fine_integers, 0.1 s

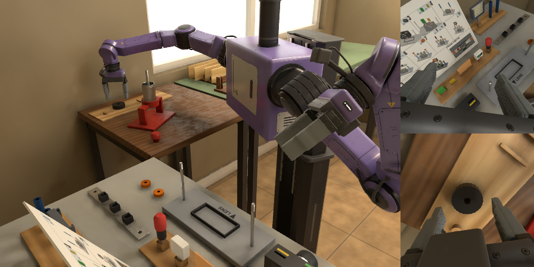R 512 -569 65, 0 0 -100, -94 33 0, 77. L 259 489 294, 79 -11 -60, -36 -87 -32, 94. Base. Camera 541 941 577, -24 -86 -44, -96 29 -4
51165,-56884,6536,-18192,25598,-5,7685,25898,48915,29439,-26055,7336,-13349,9400,0,0,0

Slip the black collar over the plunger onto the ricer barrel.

51134,-56978,4425,-18187,25592,-16,7685,25909,48925,29436,-26055,7335,-13349,9400,1,1,-2
